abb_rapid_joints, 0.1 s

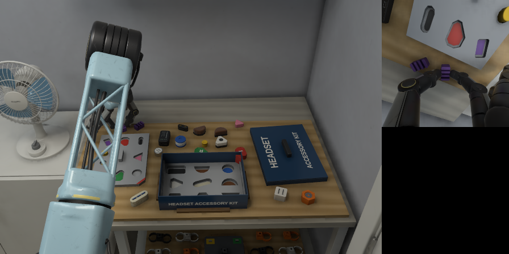R joints 20 59 22 71 -23 55 -95, 887 -115 43, 0 0 -100, -19 98 0, 17, tips 0 -21 176, 30 127 155, 0 19 179, -30 120 161. Torso joints 536. Base. Camera -302 -151 943, 77 -15 -63, -22 -98 -3
MoveAbsJ [20.0,58.7,22.1,70.6,-23.1,54.8,-95.4], vmax, fine, tool0;
g_MoveTo 16.8;
Set_thumb [0.0,-20.8,176.3];
Set_index [30.3,126.8,155.0];
Set_middle [0.0,19.3,179.1];
Set_ring [-30.3,120.4,160.9];
Set_torso [536.3];
Set_base [0.0,0.0,0.0];

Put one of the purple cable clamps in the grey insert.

MoveAbsJ [20.2,57.0,22.4,71.3,-22.7,55.9,-95.5], vmax, fine, tool0;
g_MoveTo 2.1;
Set_thumb [0.0,-12.0,173.3];
Set_index [30.3,127.6,154.2];
Set_middle [0.0,6.9,174.9];
Set_ring [-30.3,121.5,159.3];
Set_base [0.1,0.0,0.0];
